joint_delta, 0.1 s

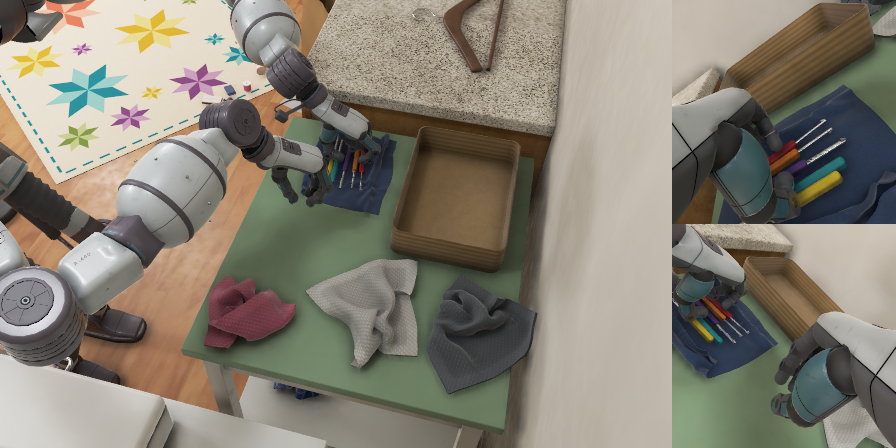R joints 104 36 -80 113 -133 73 -123, 718 17 106, 1 0 -100, 93 37 1, 13, tips 22 41 153, 30 75 154, 6 75 154. L joints 93 55 -78 110 33 -62 66, 777 227 15, 12 -1 -99, -99 1 -12, 18, tips 24 -32 133, 25 -85 135, 8 -54 93. Torso joints 400. Camera 1004 -855 1079, -16 63 -76, 97 23 -1

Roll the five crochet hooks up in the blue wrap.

R500500500500500500500499t500500500i500500500m500499500 L496502500506495499504501t500501501i501500499m500500500
